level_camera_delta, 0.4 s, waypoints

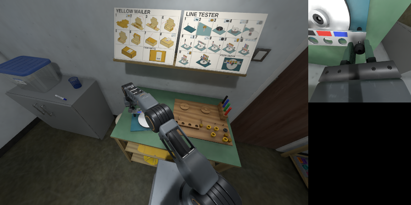R -163 645 525, 0 100 -1, -96 0 -28, 26. Base. Camera 774, 0 74 67, 100 0 0

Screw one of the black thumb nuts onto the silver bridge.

R501505500500500500490 B500500499
